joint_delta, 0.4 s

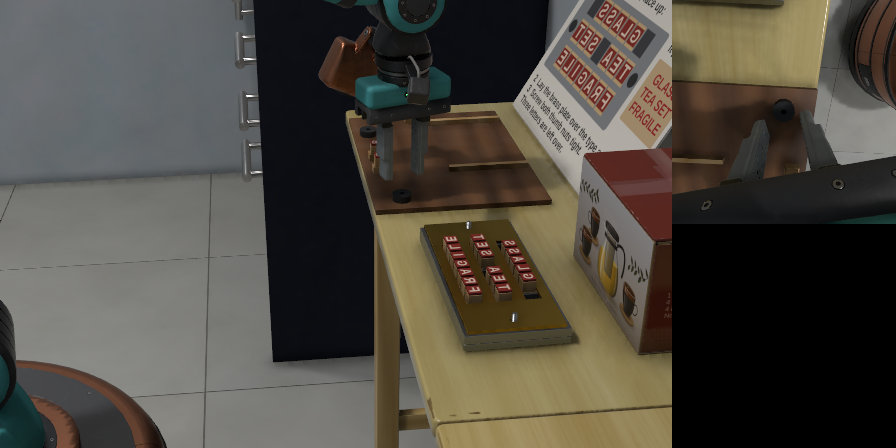R joints -21 2 115 0 64 -95, 599 210 54, 0 0 -100, -90 -44 0, 33. Camera 613 -1014 606, -7 88 -46, 100 7 -2

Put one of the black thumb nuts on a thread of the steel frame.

R502502503500496518500
